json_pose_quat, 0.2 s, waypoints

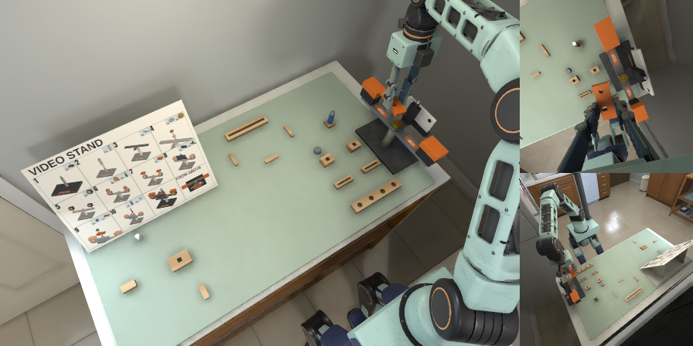R 489 -260 287, -18 6 -98, -21 -98 -2, 31. Base. Camera 169 357 987, 40 -25 -88, -52 -85 0
{"arm": {"position": [0.489, -0.260, 0.287], "rotation": [0.019, -0.990, 0.105, 0.093], "gripper": 0.031}, "base": [0.000, 0.000, 0.000]}

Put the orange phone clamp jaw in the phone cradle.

{"arm": {"position": [0.489, -0.323, 0.285], "rotation": [0.011, -0.994, 0.057, 0.097], "gripper": 0.000}}
